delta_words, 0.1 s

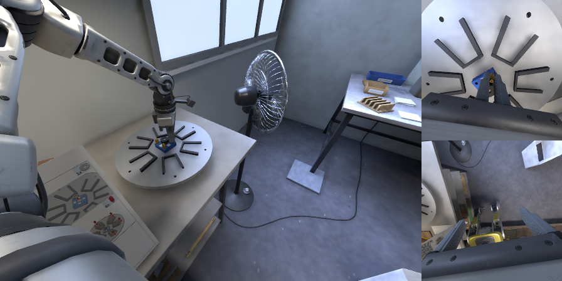R 289 65 141, 0 100 0, 88 0 -47, 110. L -147 377 456, 0 100 0, 12 0 -99, 10. Base. Head 28 41. Camera 1351, 0 65 76, 100 0 0

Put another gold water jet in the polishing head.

L down 2 open 11 B500500500 E500500
